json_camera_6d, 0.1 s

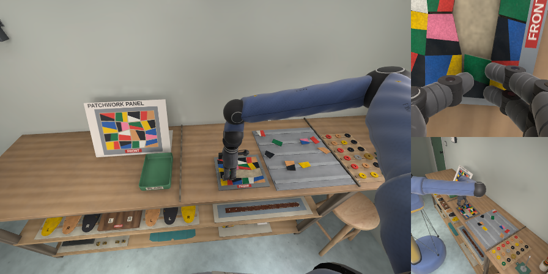R 106 178 813, 0 71 70, 9 70 -71, 12, tips 0 -18 176, 15 16 178, -15 16 178. Base. Head -5 45. Camera 735, 0 -71 -71
{"arm": {"position": [0.106, 0.178, 0.813], "rotation": [0.996, -0.064, 0.069, 0.094, 0.702, -0.706], "gripper": 0.012, "thumb": [0.000, -0.018, 0.176], "index": [0.015, 0.016, 0.178], "middle": [-0.015, 0.016, 0.178]}, "base": [0.000, 0.000, 0.000], "head": [-0.080, 0.781]}

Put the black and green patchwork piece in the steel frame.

{"arm": {"position": [0.104, 0.178, 0.813], "rotation": [0.994, -0.076, 0.082, 0.112, 0.700, -0.705], "gripper": 0.000, "thumb": [0.000, -0.009, 0.173], "index": [0.015, 0.009, 0.175], "middle": [-0.015, 0.009, 0.175]}, "base": [0.000, 0.000, 0.000], "head": [-0.079, 0.780]}
